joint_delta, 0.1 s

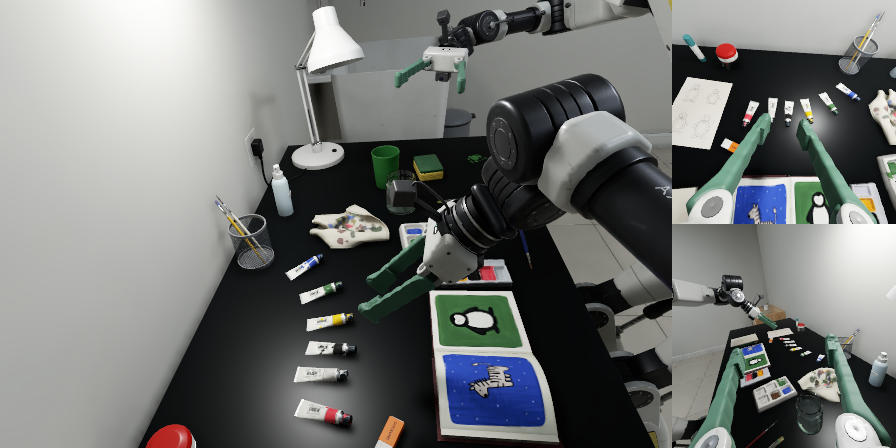R joints 46 73 -20 120 -20 32 -117, 536 -242 296, 33 94 -7, 94 -33 5, 124. L joints 101 50 -64 125 -83 -46 -36, 635 277 163, 68 -6 -74, -13 -99 -3, 42. Torso joints 354. Camera 597 687 582, 16 -80 -58, -99 -12 -11

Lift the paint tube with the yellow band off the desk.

R500500500499500501500500 L585424386414499532584500
